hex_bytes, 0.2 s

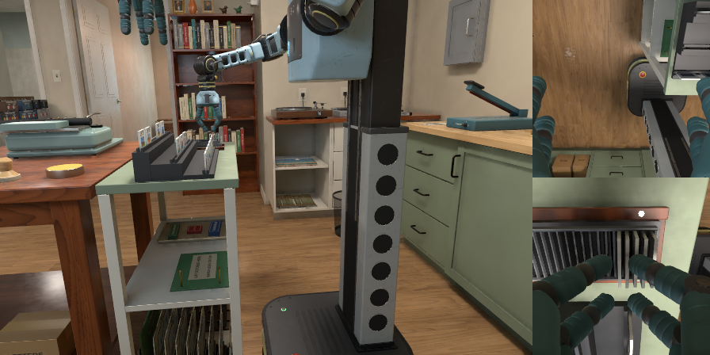R -212 126 1295, 0 100 -1, 99 0 11, 11, tips 19 -14 130, 19 13 131, -19 13 131, -19 -14 131. L -215 -109 677, 0 100 0, -10 0 99, 112, tips 19 66 131, 19 -66 131, -19 -66 131, -19 66 131. Base. Camera 1005, -1 24 97, 100 2 0

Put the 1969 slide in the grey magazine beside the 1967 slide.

61381A7A7800800800DE080081B8008007EE7FF8007F07FF800800800800800800800800800000800800800800800800800800800800800800800800800
